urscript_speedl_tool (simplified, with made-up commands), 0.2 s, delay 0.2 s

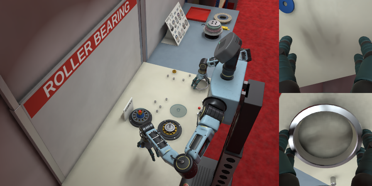R 434 1478 1485, 0 100 0, -94 0 -35, 112, tips 19 -68 129, 19 68 130, -19 68 129, -19 -69 129. L -18 1325 780, 0 100 0, 69 0 -72, 112, tips 19 66 131, 19 -66 131, -19 -66 131, -19 66 131. Base. Camera 1499, -4 72 69, 100 5 0

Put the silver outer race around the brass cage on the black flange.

right: speedl(in_tool([0.083, 0.115, -0.121, 0.00, 0.00, 0.00]), a=5)
right: rq_move(14)
right: set_thumb([0.000, 0.000, 0.000])
right: set_index([0.000, 0.000, 0.000])
right: set_middle([0.000, 0.000, 0.000])
right: set_ring([0.000, 0.000, 0.000])
left: speedl(in_tool([0.000, 0.001, -0.001, 0.00, 0.00, 0.00]), a=5)
left: rq_move(0)
left: set_thumb([0.000, 0.000, 0.000])
left: set_index([0.000, 0.000, 0.000])
left: set_middle([0.000, 0.000, 0.000])
left: set_ring([0.000, 0.000, 0.000])
set_base([0.000, 0.000, 0.00])
